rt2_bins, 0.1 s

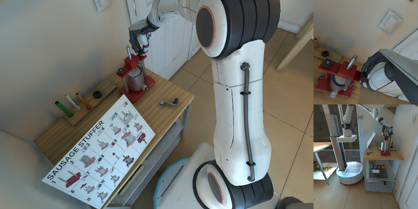R 687 -307 1018, 3 7 -100, 99 -16 2, 22, tips 21 45 176, 33 87 178, 9 89 177, -14 60 80, -31 60 72. Base. Camera 162 152 1614, 36 -37 -86, -77 -63 -5

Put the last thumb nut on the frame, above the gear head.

0 129 128 126 128 128 128 241 128 128 128 128 128 128 128 128 128 128 128 128 128 128 128 128 128 128
